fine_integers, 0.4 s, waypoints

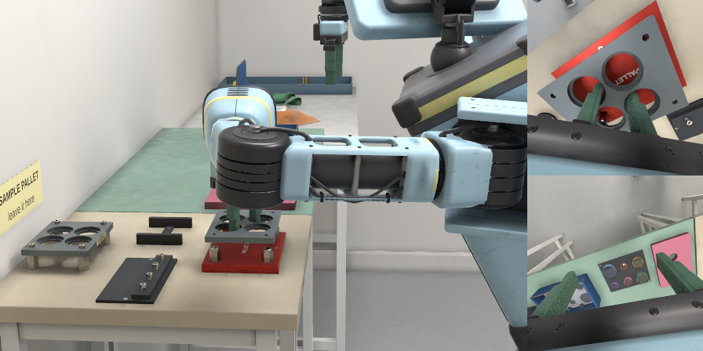R 375 -398 247, 0 0 -100, 0 100 0, 110. L 465 85 52, 1 0 -100, 62 79 1, 34. Base. Camera 127 1398 511, 22 -94 -26, -98 -22 -2
37517,-39822,24695,1,31409,8,11000,46454,8543,5225,10203,29632,57,3432,0,0,0

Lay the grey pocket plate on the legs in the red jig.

37494,-39816,24687,0,31409,0,11000,46328,8881,4972,10215,29641,48,2498,-6,-2,0
